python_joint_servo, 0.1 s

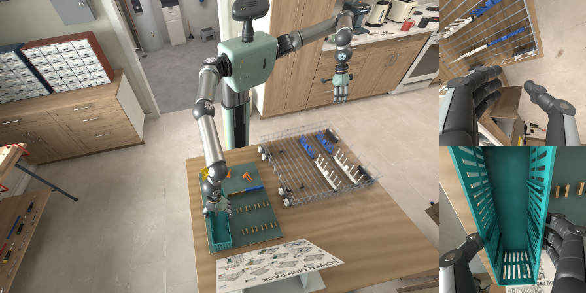R joints 92 36 -130 34 -62 31 26, 663 -529 99, 8 -2 -100, 32 95 0, 79, tips 0 -49 145, 23 47 146, 0 47 146, -23 47 147. L joints 135 69 -119 128 -82 6 107, 471 342 301, 28 1 -96, -73 64 -21, 35, tips 0 27 145, 23 -26 146, 0 -26 146, -23 -26 147. Torso joints 832. Base. Camera 1041 -611 1014, -62 23 -75, 44 89 -10
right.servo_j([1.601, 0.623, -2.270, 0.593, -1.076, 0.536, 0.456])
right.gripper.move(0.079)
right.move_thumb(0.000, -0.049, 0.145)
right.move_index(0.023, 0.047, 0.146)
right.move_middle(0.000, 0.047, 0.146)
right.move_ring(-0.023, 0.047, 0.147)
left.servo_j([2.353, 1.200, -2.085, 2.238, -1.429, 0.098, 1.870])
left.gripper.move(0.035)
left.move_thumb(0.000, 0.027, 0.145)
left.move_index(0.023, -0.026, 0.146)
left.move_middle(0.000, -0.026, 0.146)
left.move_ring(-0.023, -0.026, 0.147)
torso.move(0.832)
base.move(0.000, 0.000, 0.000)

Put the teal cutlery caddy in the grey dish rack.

right.servo_j([1.604, 0.629, -2.265, 0.603, -1.078, 0.528, 0.456])
right.gripper.move(0.064)
right.move_thumb(0.000, -0.012, 0.138)
right.move_index(0.023, 0.024, 0.144)
right.move_middle(0.000, 0.024, 0.144)
right.move_ring(-0.023, 0.025, 0.144)
left.gripper.move(0.036)
left.move_thumb(0.000, 0.028, 0.145)
